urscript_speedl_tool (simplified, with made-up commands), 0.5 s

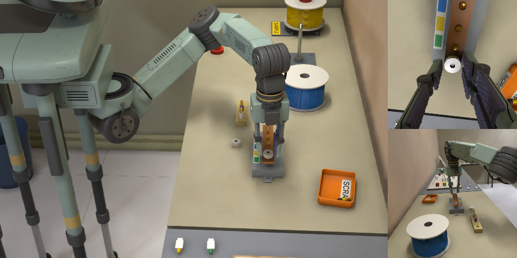R 142 916 1211, 0 100 0, 100 0 6, 29. Base. Camera 1719, -3 58 82, 100 4 0

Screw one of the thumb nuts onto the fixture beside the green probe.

speedl(in_tool([0.001, 0.000, 0.000, 0.00, 0.00, 1.58]), a=5)
rq_move(221)
set_base([0.000, 0.000, 0.000])
